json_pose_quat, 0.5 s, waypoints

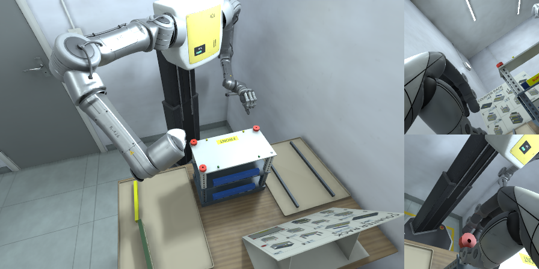R 392 -446 278, -14 17 -98, -66 72 22, 18, tips 15 32 134, 25 66 135, 6 66 135, -11 47 60. L 369 80 163, 75 -52 -42, -34 24 -91, 19, tips 12 -8 134, 22 -42 120, 5 -43 116, -11 -41 115. Base. Camera 825 -733 871, -50 50 -71, 72 70 -2
{"right": {"position": [0.392, -0.446, 0.278], "rotation": [0.032, 0.359, -0.927, -0.106], "gripper": 0.018, "thumb": [0.015, 0.032, 0.134], "index": [0.025, 0.066, 0.135], "middle": [0.006, 0.066, 0.135], "ring": [-0.011, 0.047, 0.060]}, "left": {"position": [0.369, 0.080, 0.163], "rotation": [0.251, -0.389, 0.747, -0.477], "gripper": 0.019, "thumb": [0.012, -0.008, 0.134], "index": [0.022, -0.042, 0.120], "middle": [0.005, -0.043, 0.116], "ring": [-0.011, -0.041, 0.115]}, "base": [0.000, 0.000, 0.000]}

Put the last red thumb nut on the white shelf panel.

{"right": {"position": [0.486, -0.364, 0.303], "rotation": [0.024, 0.398, -0.912, -0.098], "gripper": 0.003, "thumb": [0.015, 0.048, 0.129], "index": [0.024, 0.057, 0.132], "middle": [0.006, 0.058, 0.132], "ring": [-0.011, 0.046, 0.060]}, "left": {"rotation": [0.251, -0.388, 0.747, -0.477], "thumb": [0.011, -0.008, 0.134], "index": [0.021, -0.042, 0.120]}}
